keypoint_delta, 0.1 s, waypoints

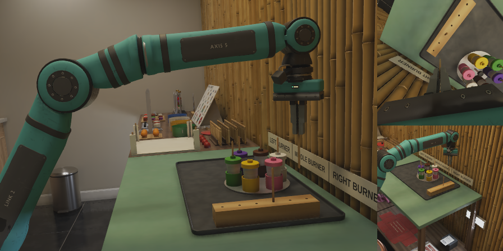R 264 157 833, 0 100 0, -83 0 56, 4. Base. Camera 1168, -1 15 99, 100 6 0

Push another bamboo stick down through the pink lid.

R486481569496499503504499498 B500500500
